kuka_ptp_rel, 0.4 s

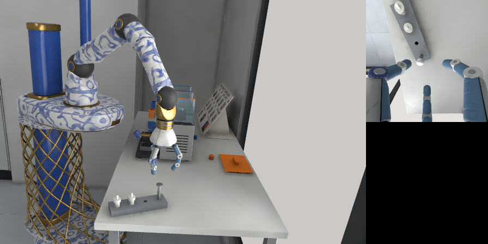R joints 6 51 -12 86 13 46 -113, 572 -131 867, -2 0 -100, 1 100 0, 73, tips 0 -45 147, 39 22 147, -39 22 147. Torso joints 581. Base. Camera 1026 -928 1349, -41 85 -32, 88 46 9

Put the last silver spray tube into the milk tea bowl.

PTP_REL {A1 1.77, A2 2.82, A3 0.41, A4 -3.47, A5 -0.08, A6 0.59, A7 -0.89}
GRIP(73.7)
